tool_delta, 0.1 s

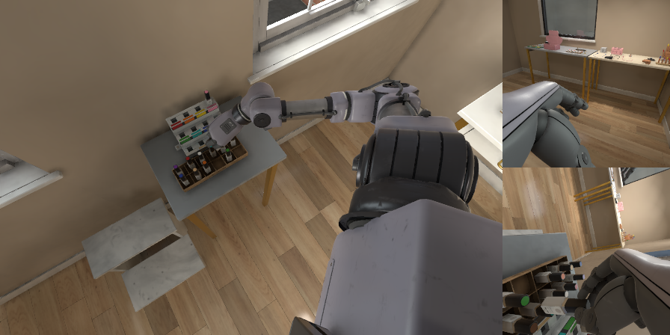R -117 694 404, -47 81 34, -59 -1 -81, 9, tips 15 37 123, 22 61 125, 5 61 124, -12 42 56, -28 39 51. L -477 621 -320, -62 77 14, 32 9 94, 96, tips 15 12 123, 26 -105 124, 5 -106 125, -16 -106 122, -40 -102 103. Base. Camera 1655, 0 92 39, 100 0 0

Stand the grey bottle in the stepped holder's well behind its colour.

R490489501519498529491t502517494i499491497m500492497r500500500l500500501 L500500500500500500500 B500500500
